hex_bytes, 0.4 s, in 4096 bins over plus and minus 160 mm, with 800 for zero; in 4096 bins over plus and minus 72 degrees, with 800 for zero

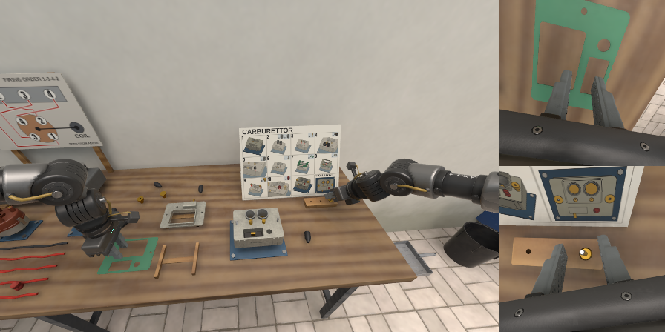R 336 572 515, -18 81 55, 95 0 31, 38. L -397 569 285, 0 100 0, 9 0 -100, 25. Base. Camera 1475, 0 63 77, 100 0 0

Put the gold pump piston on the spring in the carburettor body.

7F67FF809800800800FF7800800800800800800C66800800800
